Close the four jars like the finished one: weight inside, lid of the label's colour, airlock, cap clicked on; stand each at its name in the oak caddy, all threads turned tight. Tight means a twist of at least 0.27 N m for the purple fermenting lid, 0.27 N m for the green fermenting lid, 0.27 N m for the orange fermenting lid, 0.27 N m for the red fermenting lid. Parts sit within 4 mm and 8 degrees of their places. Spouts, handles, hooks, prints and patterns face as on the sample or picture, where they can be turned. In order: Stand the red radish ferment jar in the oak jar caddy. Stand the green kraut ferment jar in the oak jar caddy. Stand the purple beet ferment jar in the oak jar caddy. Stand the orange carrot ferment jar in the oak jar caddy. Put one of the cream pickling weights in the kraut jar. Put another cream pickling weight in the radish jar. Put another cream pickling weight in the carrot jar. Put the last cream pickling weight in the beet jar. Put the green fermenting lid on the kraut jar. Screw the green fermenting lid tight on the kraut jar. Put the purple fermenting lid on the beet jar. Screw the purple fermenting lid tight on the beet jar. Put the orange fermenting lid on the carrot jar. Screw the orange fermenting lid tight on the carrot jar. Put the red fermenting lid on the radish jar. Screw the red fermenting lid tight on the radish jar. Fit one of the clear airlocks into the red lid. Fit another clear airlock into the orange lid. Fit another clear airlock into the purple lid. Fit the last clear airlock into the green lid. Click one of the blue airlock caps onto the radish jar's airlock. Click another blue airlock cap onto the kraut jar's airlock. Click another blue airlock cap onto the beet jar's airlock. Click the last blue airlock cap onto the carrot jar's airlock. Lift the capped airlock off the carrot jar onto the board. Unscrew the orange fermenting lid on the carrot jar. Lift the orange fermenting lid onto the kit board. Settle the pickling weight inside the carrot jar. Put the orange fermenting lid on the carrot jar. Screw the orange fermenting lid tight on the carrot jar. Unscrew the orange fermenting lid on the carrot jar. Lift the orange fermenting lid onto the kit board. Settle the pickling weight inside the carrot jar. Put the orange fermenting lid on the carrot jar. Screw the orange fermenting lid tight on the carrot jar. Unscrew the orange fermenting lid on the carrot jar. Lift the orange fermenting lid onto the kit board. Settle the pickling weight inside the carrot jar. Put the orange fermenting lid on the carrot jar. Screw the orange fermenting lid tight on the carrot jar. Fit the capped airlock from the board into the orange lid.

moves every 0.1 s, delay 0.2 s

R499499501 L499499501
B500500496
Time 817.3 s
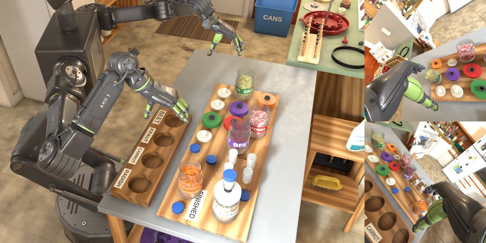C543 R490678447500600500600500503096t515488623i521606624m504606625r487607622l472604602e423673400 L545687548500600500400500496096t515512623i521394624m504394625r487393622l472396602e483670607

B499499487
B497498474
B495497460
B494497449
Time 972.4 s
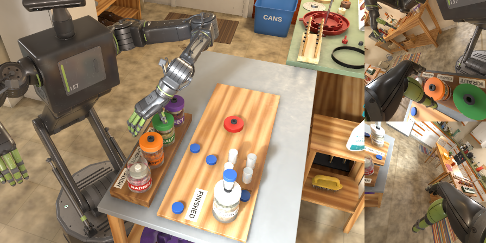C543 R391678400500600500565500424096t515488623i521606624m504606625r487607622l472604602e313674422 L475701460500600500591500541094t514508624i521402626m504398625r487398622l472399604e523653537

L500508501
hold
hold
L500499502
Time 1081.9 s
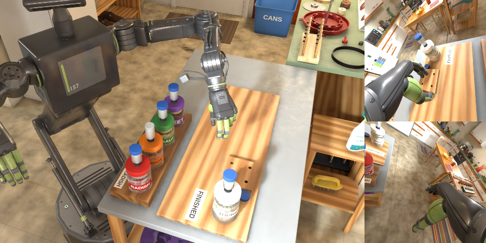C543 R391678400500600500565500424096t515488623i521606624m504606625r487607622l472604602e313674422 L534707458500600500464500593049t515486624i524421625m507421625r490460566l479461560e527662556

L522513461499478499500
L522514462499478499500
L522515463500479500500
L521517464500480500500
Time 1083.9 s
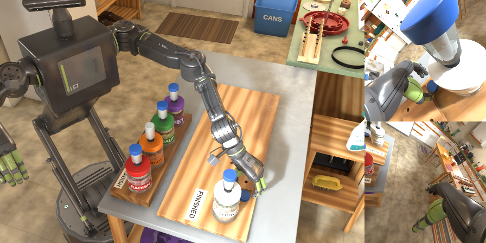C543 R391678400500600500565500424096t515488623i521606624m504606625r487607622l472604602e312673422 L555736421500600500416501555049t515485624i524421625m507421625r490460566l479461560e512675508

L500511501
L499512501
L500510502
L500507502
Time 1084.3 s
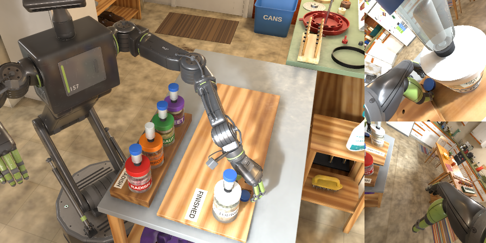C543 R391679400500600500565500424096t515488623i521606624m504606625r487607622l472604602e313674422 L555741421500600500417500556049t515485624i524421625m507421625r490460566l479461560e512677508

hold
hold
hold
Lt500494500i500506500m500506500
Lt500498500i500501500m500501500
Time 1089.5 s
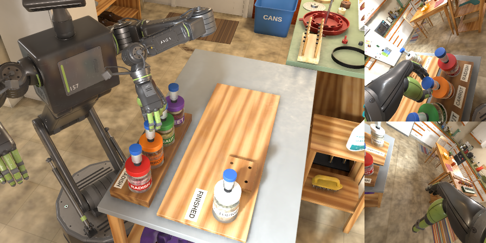C543 R391679400500600500565500424096t515488623i521606624m504606625r487607622l472604602e313674422 L477697458500600500449500586032t516476624i524429625m506429625r490457556l478458551e520646532

hold
L501499501
L502499501
L502499502
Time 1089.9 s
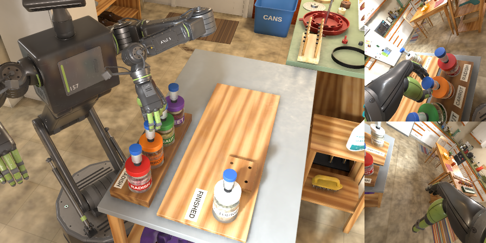C543 R391679400500600500565500424096t515488623i521606624m504606625r487607622l472604602e313674422 L477697458500600500449500586032t516476624i524429625m506429625r490457556l478458551e520646532

L500499503
L498499503
L497499502
L498499501
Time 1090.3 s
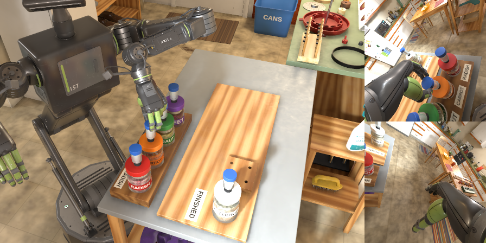C543 R391679400500600500565500424096t515488623i521606624m504606625r487607622l472604602e313674422 L477697458500600500449500586032t516476624i524429625m506429625r490457556l478458551e520646533

L499499500
L500499499
L501499499
L502499500
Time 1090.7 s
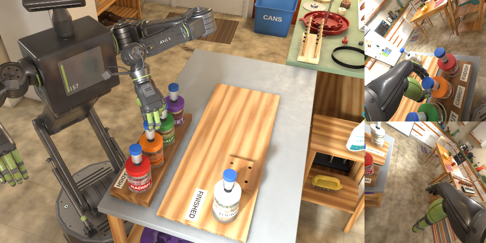C543 R391679400500600500565500424096t515488623i521606624m504606625r487607622l472604602e313674422 L476697458500600500449500586032t516476624i524429625m506429625r490457556l478458551e520646532

L503499501t500486497
L502499503
L501499503
L500499503
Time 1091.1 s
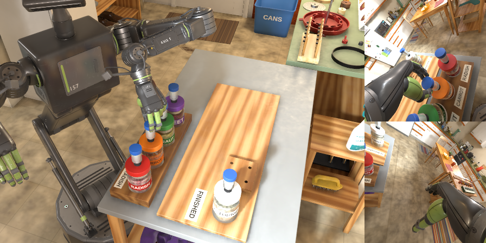C543 R391679400500600500565500424096t515488623i521606624m504606625r487607622l472604602e313674422 L477697457500600500449500586032t515476624i524429625m506429625r490457556l478458551e520646532

L499499502
hold
L499499501
hold
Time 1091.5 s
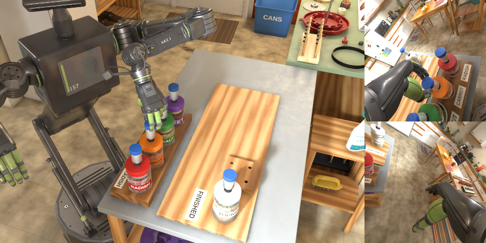C543 R391679400500600500565500424096t515488623i521606624m504606625r487607622l472604602e313674422 L477697458500600500449500586032t515476624i524429625m506429625r490457556l478458551e520647532

hold
Lt500489498i499505499m500506498
Lt500496500i500502500m500502500
Lt500501500i500499500m500499500
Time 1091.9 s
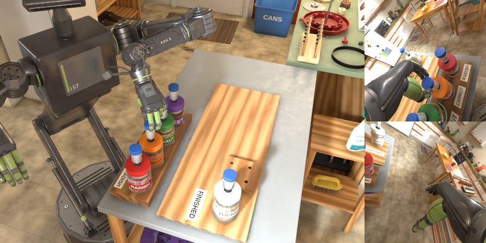C543 R391679400500600500565500424096t515488623i521606624m504606625r487607622l472604602e313674422 L477697458500600500449500586033t515476624i524429625m506429625r490457556l478458551e520646532

Lt500503500i500497500m500497500
Lt500505500i500495500m500495500
Lt500508500i500493500m500493500r500502504l501502503
Lt500506500i500496500m500495500l500501503
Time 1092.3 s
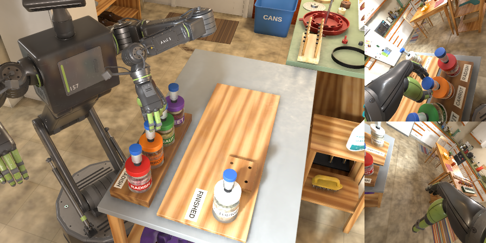C543 R391679400500600500565500424096t515488623i521606624m504606625r487607622l472604602e313674422 L477697458500600500449500586039t515480624i524425625m506426625r490457556l478458551e520646532

Lt500503500r500502507l500501504
Lr500500504l500501502
Lr500500504l501502504
L500498502r500500502l501501504
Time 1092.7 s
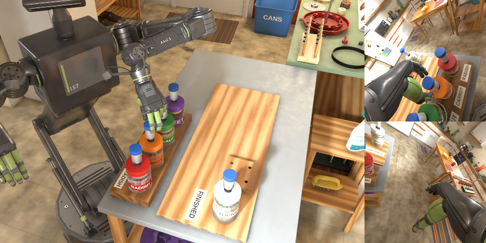C543 R391679400500600500565500424096t515488623i521606624m504606625r487607622l472604602e313674422 L477697458500600500449500586049t515485625i524421626m506421625r490459562l478459555e520646532

L500493502r500500502l501501503e498494501
L500487502r500500502l500500502e498491503
L500485501e498491503
L499487502r500501501
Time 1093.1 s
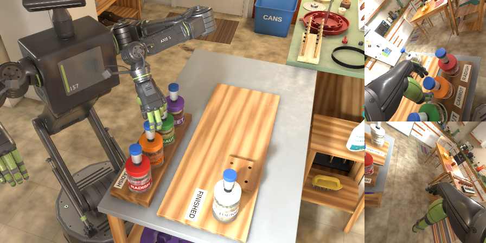C543 R391679400500600500565500424096t515488623i521606624m504606625r487607622l472604602e313674422 L477695458500600500449500586049t515485625i524421626m506421625r490459565l479461559e520646532

L496491508
L493495514
L491499517
L491502515
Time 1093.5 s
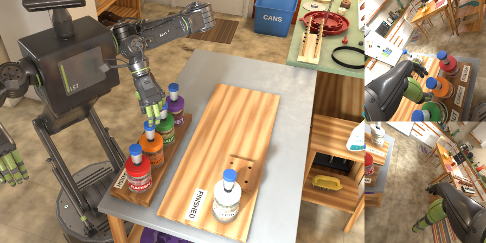C543 R391679400500600500565500424096t515488623i521606624m504606625r487607622l472604602e313674422 L476691460500600500449500586049t515485625i524421626m506421625r490460566l478461560e519642533

L495505510
L498508505
L500509502
L500509502
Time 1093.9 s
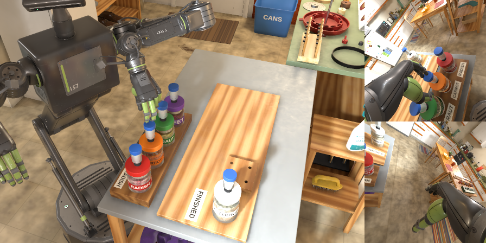C543 R391678400500600500565500424096t515488623i521606624m504606625r487607622l472604602e313674422 L472692464500600500449500586049t515485625i524421626m506421625r490460566l478461560e519642535

L500509502
L500512503
L501515503i500499500
L501518502
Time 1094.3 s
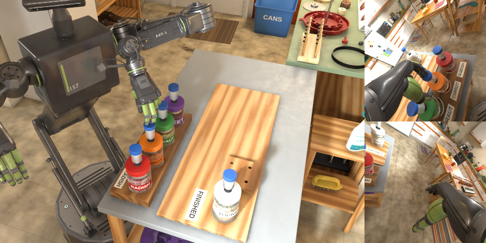C543 R391678400500600500565500424096t515488623i521606624m504606625r487607622l472604602e313674422 L472694464501600498449502586049t515485625i524422625m506422625r490460566l478461560e520644534

Lm500499502
L500517503
Li501498502
L501517503505501502500i501497502m501498503
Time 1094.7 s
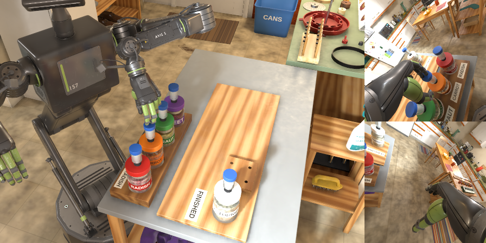C543 R391678401500600500565500424096t515488623i521606624m504606625r487607622l472604602e313674422 L472695464502600496448505586048t515485625i523423624m506422624r490460566l478461560e520644534

Lm501497503
L501517503
L500516502t500505500i501490501m501491503
L501510502t500510500i501483500m501484502
